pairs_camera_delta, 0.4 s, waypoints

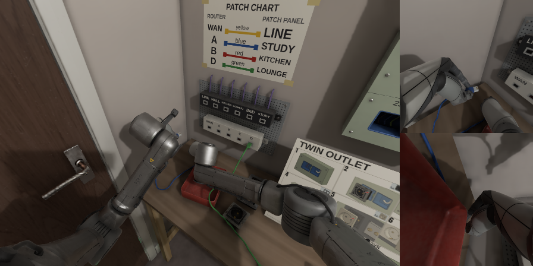R 18 116 868, 41 35 85, -75 -40 53, 0, tips 16 38 134, 17 61 135, 7 47 75, -10 44 66. L -106 7 722, 47 41 78, 61 49 -63, 2, tips 16 -37 134, 18 -62 135, 7 -49 68, -11 -46 60. Base. Head 19 37. Camera 1430, 0 -80 -60

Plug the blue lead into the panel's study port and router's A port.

R: position x=+0 y=-3 z=-2 rotation rx=-0.5 ry=+0.0 rz=+0.4 thumb thumb_x=+5 thumb_y=+36 thumb_z=-18 index index_x=+7 index_y=-34 index_z=-18 middle middle_x=+0 middle_y=+0 middle_z=-5 ring ring_x=+0 ring_y=+1 ring_z=-4 | L: position x=+1 y=+0 z=+0 rotation rx=+0.2 ry=+0.4 rz=+0.5 grip=-2 thumb thumb_x=+2 thumb_y=-15 thumb_z=-5 index index_x=+1 index_y=+14 index_z=-5 middle middle_x=+0 middle_y=+0 middle_z=+0 ring ring_x=+0 ring_y=-1 ring_z=-1 | base forward=+0 left=+0 turn_left=+0.0
